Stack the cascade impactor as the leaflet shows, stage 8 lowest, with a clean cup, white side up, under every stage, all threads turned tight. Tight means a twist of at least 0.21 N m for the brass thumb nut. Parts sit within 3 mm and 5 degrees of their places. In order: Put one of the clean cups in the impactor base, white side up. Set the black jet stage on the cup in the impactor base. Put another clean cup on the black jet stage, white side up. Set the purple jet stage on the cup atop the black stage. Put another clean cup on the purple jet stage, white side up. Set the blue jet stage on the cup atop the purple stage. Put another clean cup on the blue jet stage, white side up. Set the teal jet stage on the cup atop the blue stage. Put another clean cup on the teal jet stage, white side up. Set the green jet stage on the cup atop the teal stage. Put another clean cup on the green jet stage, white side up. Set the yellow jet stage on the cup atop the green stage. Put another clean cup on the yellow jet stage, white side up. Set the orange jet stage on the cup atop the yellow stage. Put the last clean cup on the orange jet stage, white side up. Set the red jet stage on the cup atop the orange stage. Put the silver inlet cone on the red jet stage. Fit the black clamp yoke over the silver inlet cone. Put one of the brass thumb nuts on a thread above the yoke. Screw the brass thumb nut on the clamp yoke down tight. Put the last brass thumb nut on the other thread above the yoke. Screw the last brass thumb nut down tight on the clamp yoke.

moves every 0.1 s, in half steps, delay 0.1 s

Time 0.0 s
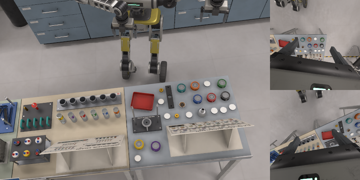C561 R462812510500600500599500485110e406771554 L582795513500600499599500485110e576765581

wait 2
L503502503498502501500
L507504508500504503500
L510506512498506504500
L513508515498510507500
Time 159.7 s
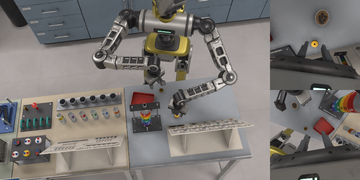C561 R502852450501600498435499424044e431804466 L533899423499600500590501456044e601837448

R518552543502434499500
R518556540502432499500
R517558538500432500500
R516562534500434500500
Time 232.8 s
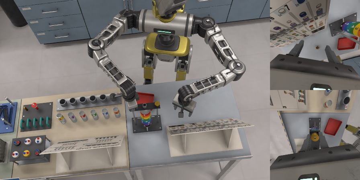C561 R469840410500600500483500599026e427783469 L537849405500600500414500552074e601802438

R498500501500508500500
hold
hold
R498500501500548500500
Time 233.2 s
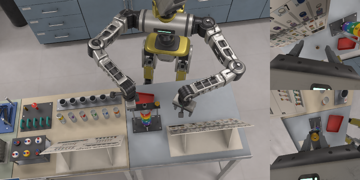C561 R469840410500600500487500599026e427783470 L537849405500600500414500552074e601802438

R498500501500592500500
R498500501500608500500
R498500501500602500500
R500500500500566500500
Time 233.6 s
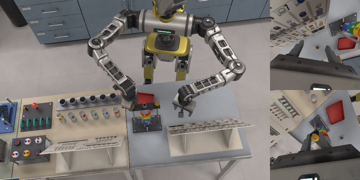C561 R468840410500600500553500585028e427782470 L537849405500600500414500552074e601802438

hold
R502500499500506500500
hold
hold
R499500498500502500513
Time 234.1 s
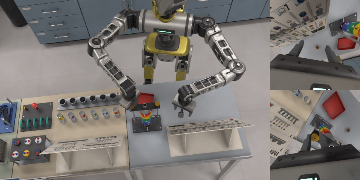C561 R468840410500600500562500579027e428782470 L537849405500600500414500552074e601802438

hold
hold
hold
R501498502
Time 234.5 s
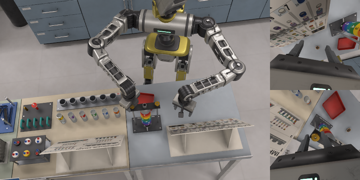C561 R468840410500600500563500578040e428782470 L537849405500600500414500552074e601802438

R501488502
R498476504501496502500
R489470518504488505500
R477474535507478508500
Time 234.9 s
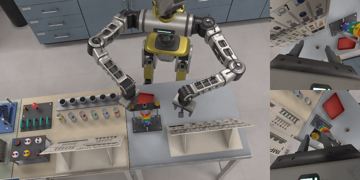C561 R467835412498600501559500580040e427780471 L537849405500600500414500552074e601802438

R466494550509468513500
R460514561510458518534e471490525
R458526565508454519500e467492529
R461528562508454519500
